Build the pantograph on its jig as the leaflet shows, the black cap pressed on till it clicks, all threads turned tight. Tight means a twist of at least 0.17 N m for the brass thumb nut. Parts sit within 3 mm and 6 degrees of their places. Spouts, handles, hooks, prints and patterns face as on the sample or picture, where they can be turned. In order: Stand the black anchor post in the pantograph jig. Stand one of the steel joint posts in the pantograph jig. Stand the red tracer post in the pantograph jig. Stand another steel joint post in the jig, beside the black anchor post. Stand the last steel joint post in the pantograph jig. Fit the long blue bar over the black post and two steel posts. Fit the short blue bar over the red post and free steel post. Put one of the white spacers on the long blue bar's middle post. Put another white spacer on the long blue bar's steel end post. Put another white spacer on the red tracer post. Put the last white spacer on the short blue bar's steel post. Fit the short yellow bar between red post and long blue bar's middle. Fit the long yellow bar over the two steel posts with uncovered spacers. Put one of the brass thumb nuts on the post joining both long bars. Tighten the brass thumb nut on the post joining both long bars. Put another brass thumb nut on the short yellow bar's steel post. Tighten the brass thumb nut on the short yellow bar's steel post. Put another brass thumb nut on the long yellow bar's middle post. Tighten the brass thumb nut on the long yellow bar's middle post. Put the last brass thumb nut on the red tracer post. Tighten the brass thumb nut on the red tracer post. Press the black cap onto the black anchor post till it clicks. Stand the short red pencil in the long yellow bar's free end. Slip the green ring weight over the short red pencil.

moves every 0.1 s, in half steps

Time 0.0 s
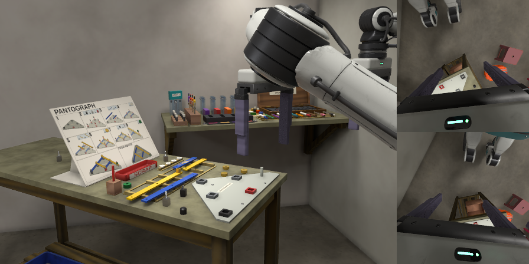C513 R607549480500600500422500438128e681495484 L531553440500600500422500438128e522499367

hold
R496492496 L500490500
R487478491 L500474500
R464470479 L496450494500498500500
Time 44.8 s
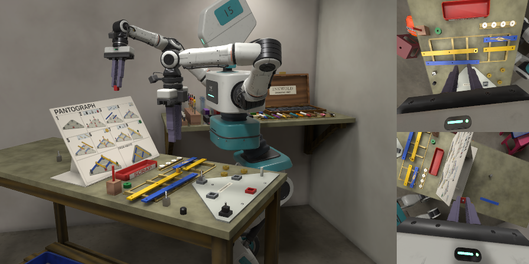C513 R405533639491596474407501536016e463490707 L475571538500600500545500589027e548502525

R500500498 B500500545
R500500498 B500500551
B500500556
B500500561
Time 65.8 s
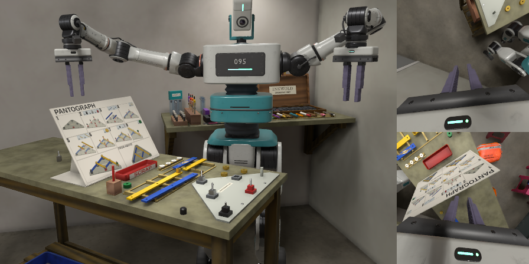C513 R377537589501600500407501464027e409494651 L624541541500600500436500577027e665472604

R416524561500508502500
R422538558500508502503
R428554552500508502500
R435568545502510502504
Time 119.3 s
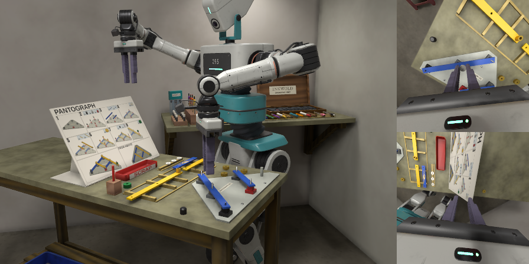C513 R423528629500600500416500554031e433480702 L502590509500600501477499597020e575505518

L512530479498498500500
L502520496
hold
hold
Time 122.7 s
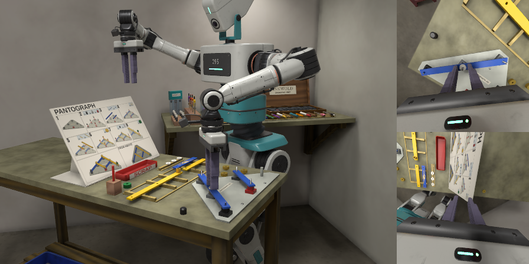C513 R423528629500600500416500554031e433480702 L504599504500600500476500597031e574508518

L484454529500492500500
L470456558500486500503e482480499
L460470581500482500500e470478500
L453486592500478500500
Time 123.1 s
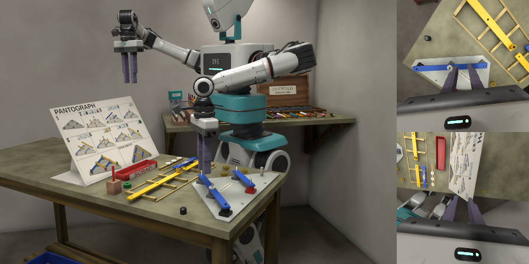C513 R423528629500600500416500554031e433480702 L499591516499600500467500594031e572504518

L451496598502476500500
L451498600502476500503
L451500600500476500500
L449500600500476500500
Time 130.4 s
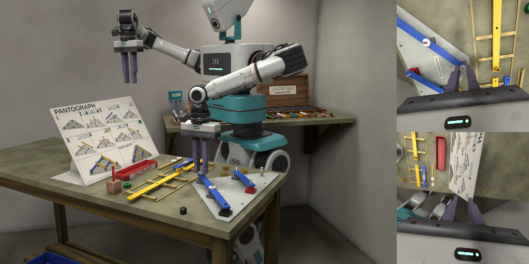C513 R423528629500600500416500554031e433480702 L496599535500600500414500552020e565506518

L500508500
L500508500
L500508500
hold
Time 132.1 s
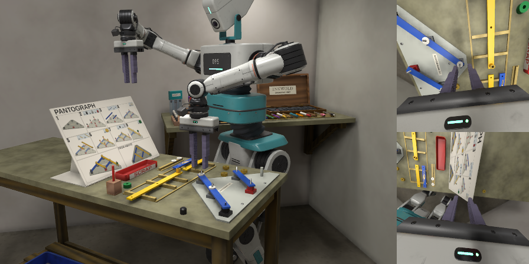C513 R423528629500600500416500554031e433480702 L495595538500600500414500552031e564504518

L464470579500504500500e440478509
L457486594500506500504e421478514
L455496600
L453498600500504500500
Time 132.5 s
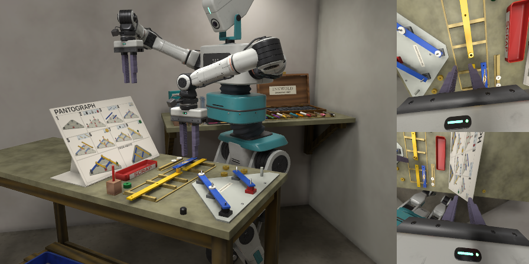C513 R423528629500600500416500554031e433480702 L485591560500600499416501555035e548500521

L455500600502504500500
L455500600502504502503
L455504598502506502500
L455508598e414500553
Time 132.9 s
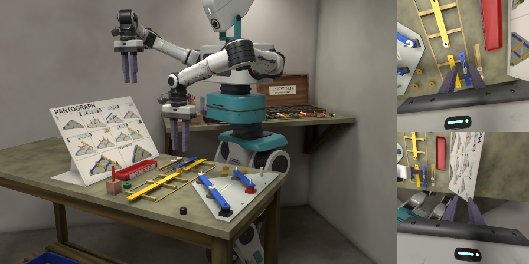C513 R423528629500600500416500554031e433480702 L476591582500600500418500558038e529501529

L457520592500504500500
L464532577
L478538548502502502500
L489536519
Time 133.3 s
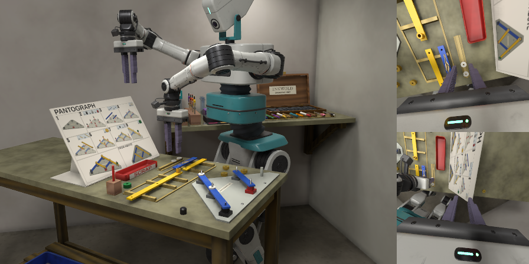C513 R423528629500600500416500554031e433480702 L469598596500600500419500559038e514504540

L498524504
hold
hold
hold
hold
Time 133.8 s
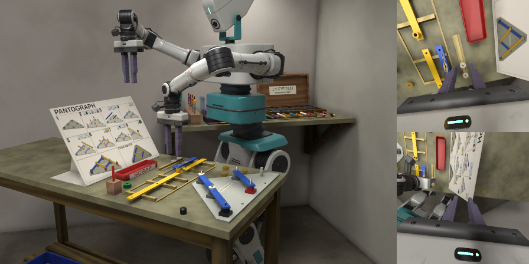C513 R423528629500600500416500554031e433480702 L469600596500600500419500559038e513506541

hold
hold
L498512500
L498526498498502500500
L500532498
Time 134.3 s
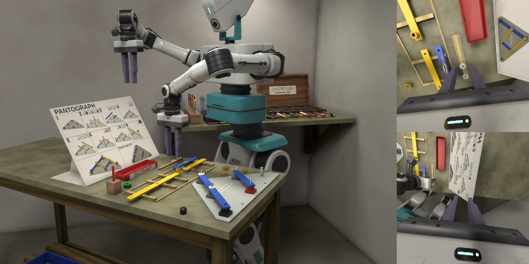C513 R423528629500600500416500554031e433480702 L469603596500600500420500560038e513508541

L500530500500500500500
L500518500
hold
L500500500
L500500500500500500462
hold
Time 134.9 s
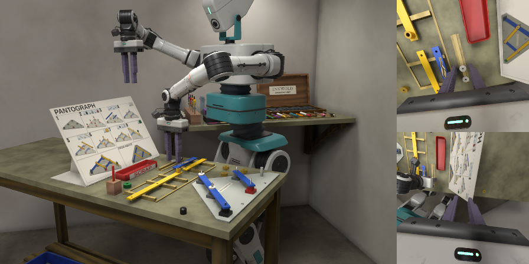C513 R423528629500600500416500554031e433480702 L469607596500600500420500560038e512510542

hold
hold
hold
hold
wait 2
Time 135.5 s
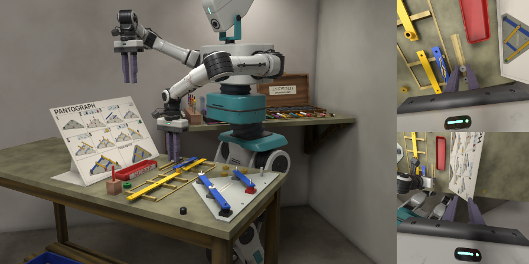C513 R423528629500600500416500554031e433480702 L469607596500600500420500560020e512510542

L500482500
L502462498
L509440487
L522428472
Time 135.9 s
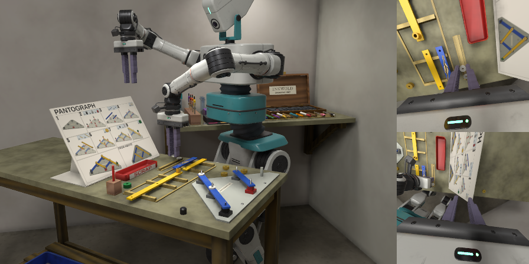C513 R423528629500600500416500554031e433480702 L470599595500600500420500560020e514506540

L540436451500498498500
L555456432e574468448
L562476421500498498500e588478445
L566490417500498500500e598488448
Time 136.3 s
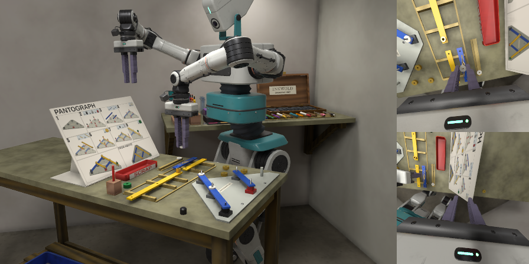C513 R423528629500600499416500554031e433479702 L479589583500600500419500559020e530499529

L568498417500496498500
L566500417
L566500417498498498500
L566500417498498500500
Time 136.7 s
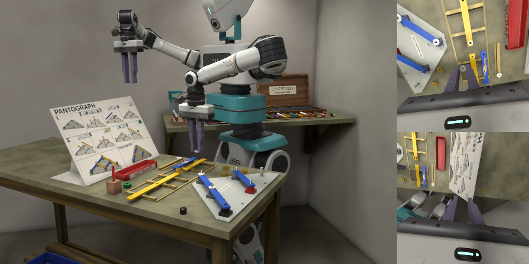C513 R423528629500600499416500554031e433480702 L493588565500600500418500557020e554500520

L566500417
L568500417500496498500
L566500415e603512506
L566500415
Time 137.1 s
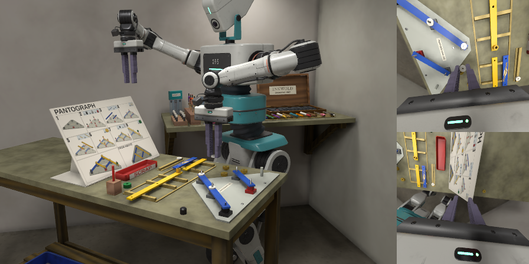C513 R423528629500600499416500554031e433480702 L510588544500600501417500555020e579503519

L566500417498498500500
L568502417498496498500
L566502417
L564504417498498498500
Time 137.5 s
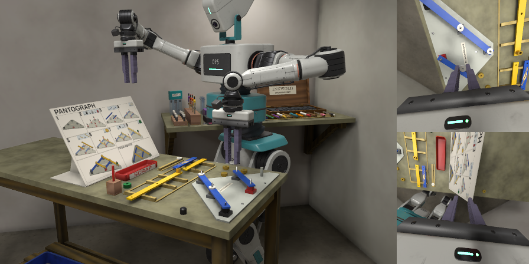C513 R423528629500600499416500554031e433480702 L522588528500600500416500554020e598510524

L560510423498498500500
L551516434500498500500
L533524459
L513530483
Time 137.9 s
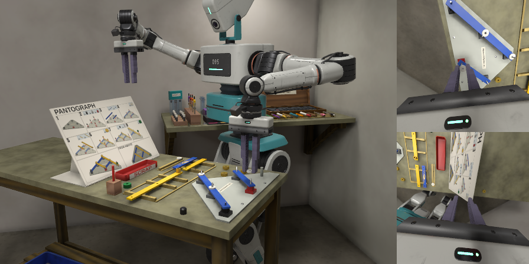C513 R423528629500600499416500554031e433480702 L535592512500600501415499553020e607513529

L502520496
hold
hold
hold
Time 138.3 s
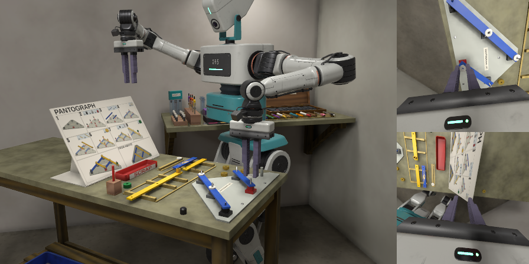C513 R423528629500600500416500554031e433480702 L535594512500600500415500553020e607513529

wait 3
L500502500
L498506500
L498510500
L500510500
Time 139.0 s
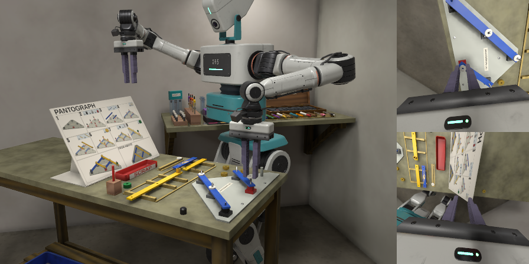C513 R423528629500600500416500554031e433480702 L535595512500600500415500553020e607513528

L500510500
L500510500
L500510500
L500510500
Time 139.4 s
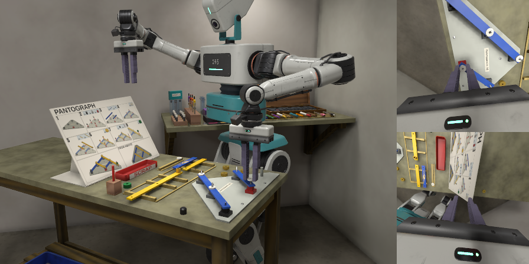C513 R423528629500600500416500554031e433480702 L535598512500600500415500553020e606513528

L500510498
L500510498
L500510500
L500510500
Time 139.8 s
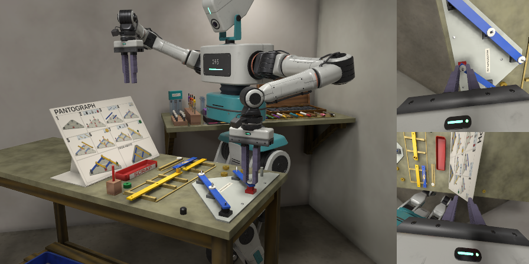C513 R423528629500600500416500554031e433480702 L535600512500600500415500553020e606513528

L502508500
hold
hold
L500502500500498500511
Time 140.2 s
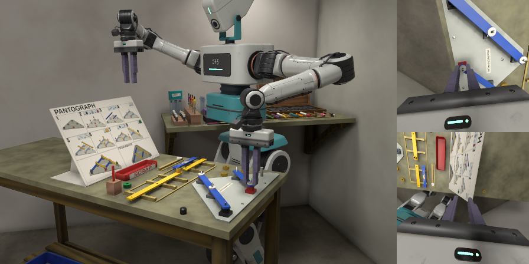C513 R423528629500600500416500554031e433480702 L535601512500600500415500553020e606513528

hold
hold
hold
hold
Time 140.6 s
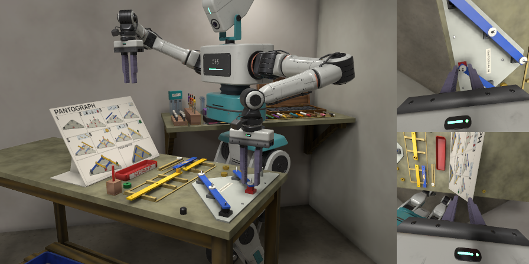C513 R423528629500600500416500554031e433480702 L535601512500600500415500552031e606513528

hold
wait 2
L500484500
L496466504
L484456525500502500500
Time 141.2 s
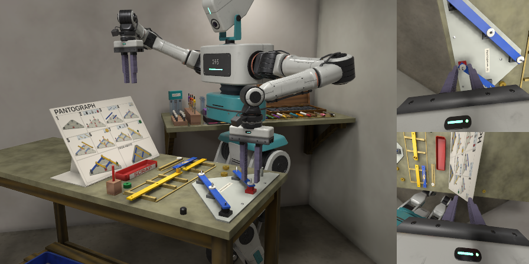C513 R423528629500600500416500554031e433480702 L535597512500600500415500552031e606513528

L468458551
L453470570
L446486582500502498503
L443496589e432472473
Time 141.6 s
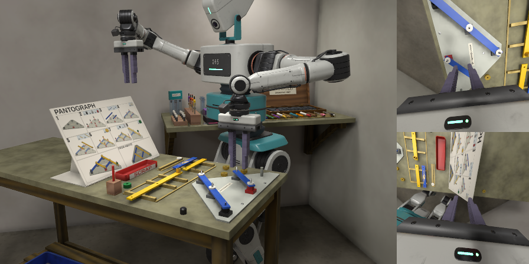C513 R423528629500600500416500554031e433480702 L526591526500600499415501553031e599511525

L441498591500504500500
L441498589
L443502589502502502500
L441502589502502502500
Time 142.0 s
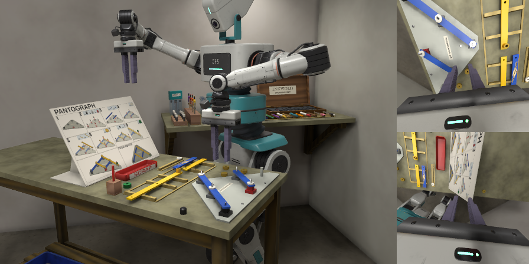C513 R423528629500600500416500554031e433480702 L513591546500600499416501555034e580505519

L441500591502502500500e391480492
L441500589502502500503e386480503
L440500587e385484513
L443500589502502502500
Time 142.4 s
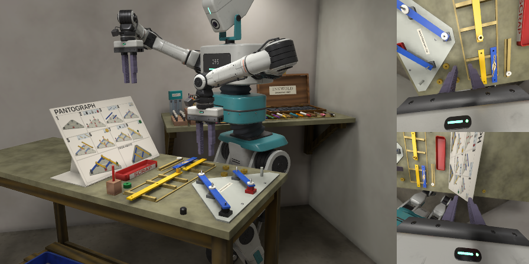C513 R423528629500600500416500554031e433480702 L500591565501600499417501556034e555501520

L443500589502504502504
L441500589
L441500589500502500500e395496548
L443504589500504500500
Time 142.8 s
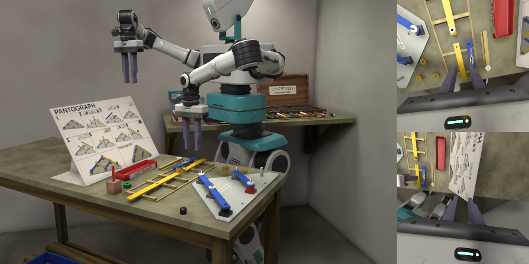C513 R423528629500600500416500554031e433480702 L489591582501600500418501558038e530501528

L443508589
L448520580502502502500
L455532568
L471538542
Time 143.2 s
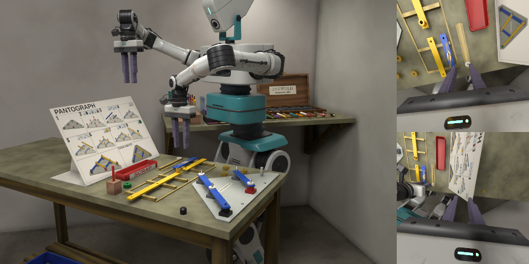C513 R423528629500600500416500554031e433480702 L476595602501600500419501559038e513505541

L487536517
L496522502
L500508500
hold
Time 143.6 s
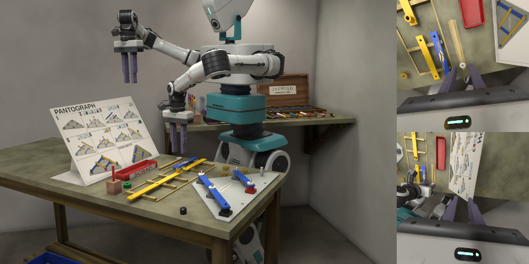C513 R423528629500600500416500554031e433480702 L474600605500600500419500559038e510508544

hold
hold
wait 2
L498512498500502500500
L498526496
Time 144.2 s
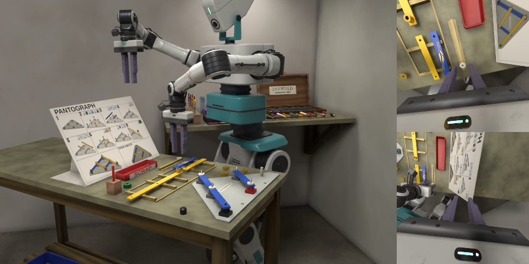C513 R423528629500600500416500554031e433480702 L474601605500600500420500560038e510509544

L500530496
L500526498
L500518500
hold
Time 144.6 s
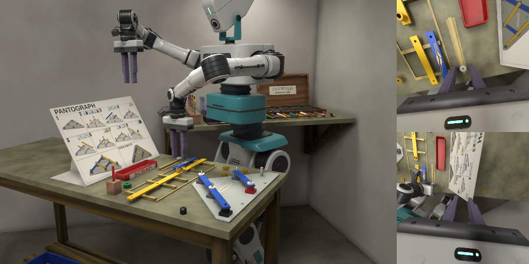C513 R423528629500600500416500554031e433480702 L474607604500600500420500560038e510512544

hold
L500498500500500500462
hold
L500500500
hold
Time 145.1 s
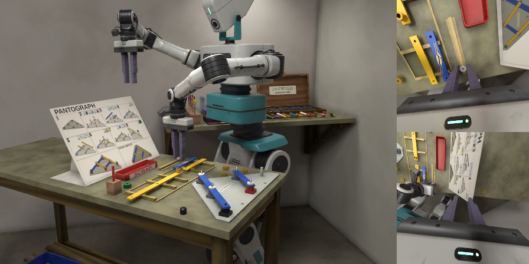C513 R423528629500600500416500554031e433480702 L474607604500600500420500560020e510512544

hold
hold
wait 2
L500484500
L502464498e506472494
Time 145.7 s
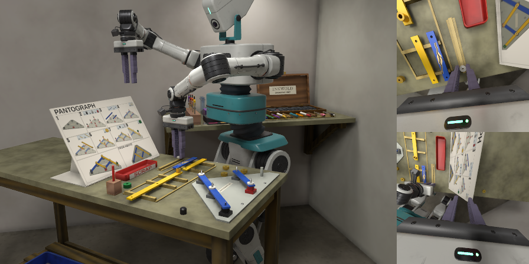C513 R423528629500600500416500554031e433480702 L474604604500600500420500560020e510511544

L509442489e513456489
L522430476e530452474
L541436455500498500500
L555452436500496500500
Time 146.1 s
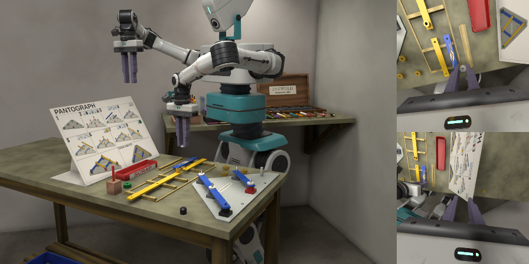C513 R423528629500600499416500554031e433479702 L481591597499600500419499559020e517502538

L566476425
L568490423500496498500
L568496423
L570500420498496498500
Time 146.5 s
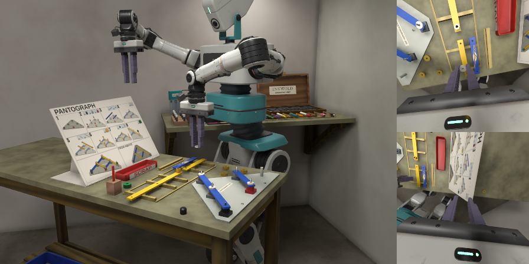C513 R423528629500600499416500554031e433479702 L495588580499600501418499557020e538500525

L570502420e616502463
L570500420498498498500e618502475
L568500421500496498500e625510484
L568500421
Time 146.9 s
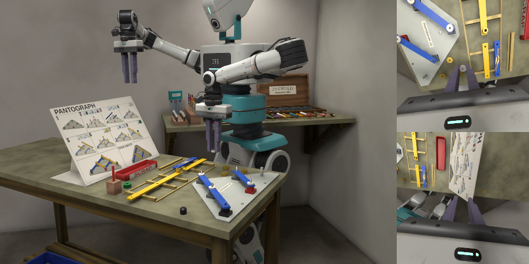C513 R423528629500600499416500554031e433480702 L511588562500600501416499555020e565502518

L568502421498496498500
L568506423498496498500
L563512429
L554518440498498500500
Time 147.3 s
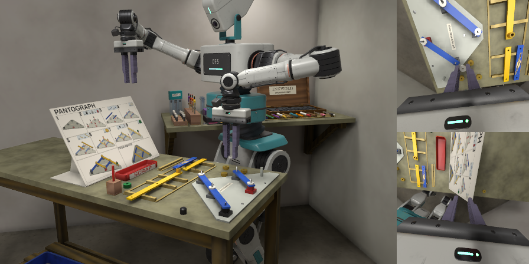C513 R423528629500600499416500554031e433480702 L525590546500600500415500553020e592508522

L533524461
L513528485
L502520496
hold
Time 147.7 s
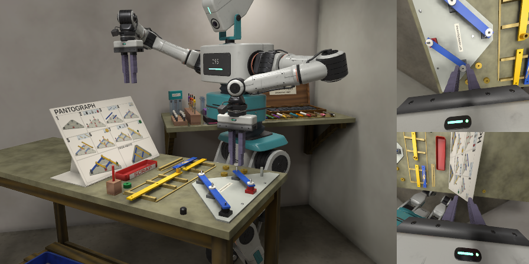C513 R423528629500600500416500554031e433480702 L528595543500600499415500553020e599511524

hold
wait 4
L500502500
L498506500502498498500
L498510500
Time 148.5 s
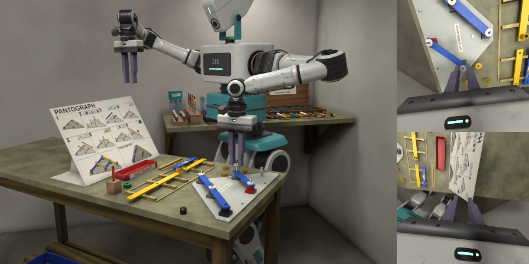C513 R423528629500600500416500554031e433480702 L527595543500600500415500552020e598511524

L500512500502500500500
L502512500
L500500500500500500500
L502500500
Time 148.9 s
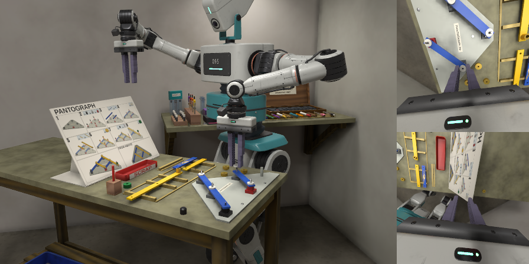C513 R423528629500600499416500554031e433479702 L527596543500600501415500552020e597511524

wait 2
L500500500
hold
L500500500
L502502500
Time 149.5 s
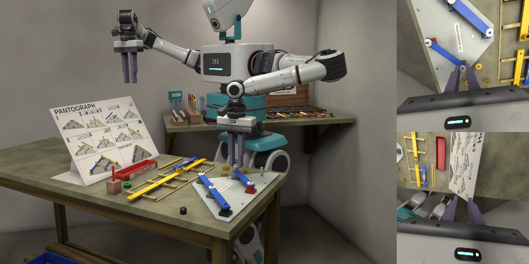C513 R423528629500600500416500554031e433480702 L527596543501600501415500552020e598511524

L504504500
L502506500
L500510500
L500510500
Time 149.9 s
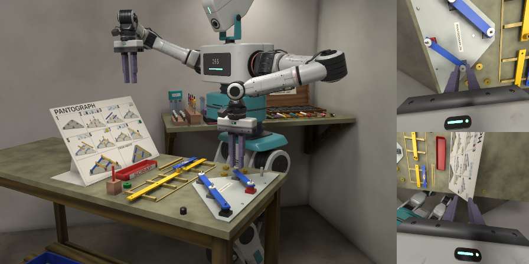C513 R423528629500600500416500554031e433480702 L528598543501600501415500552020e598511524

L500510500
L500510500
L500510500
L500510500
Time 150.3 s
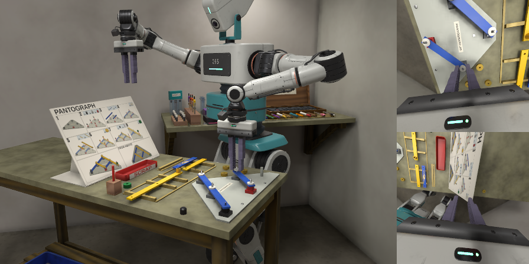C513 R423528629500600500416500554031e433480702 L528600543501600501415500552020e597511523

L500508500
L500504500
hold
hold
L500502500500500500511
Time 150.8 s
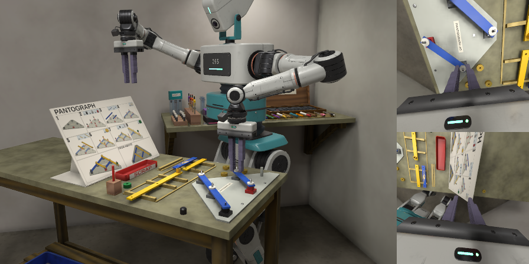C513 R423528629500600500416500554031e433480702 L528601543500600500415500552020e597511523

hold
hold
hold
hold
hold
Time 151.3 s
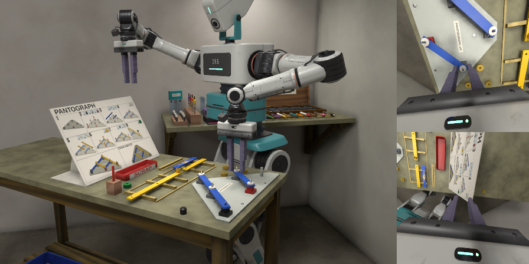C513 R423528629500600500416500554031e433480702 L528601543501600500415500552031e597511523

L500482498
L496466502
L480456524
L459456543
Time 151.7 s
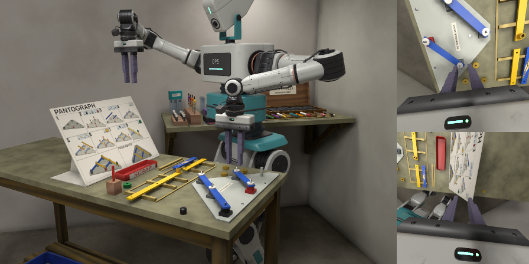C513 R423528629500600500416500554031e433480702 L525593546500600500415500552031e596510523

L440470561
L429486574e376470475
L426496578e366470484
L424500578e367478496
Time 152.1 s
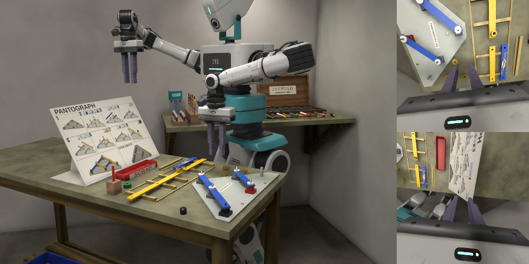C513 R423528629500600500416500554031e433479702 L512590559501600500415501552031e571504518

L424504578500500502500e370488508
L426510576e375496520
L431522571e388506527
L442534561
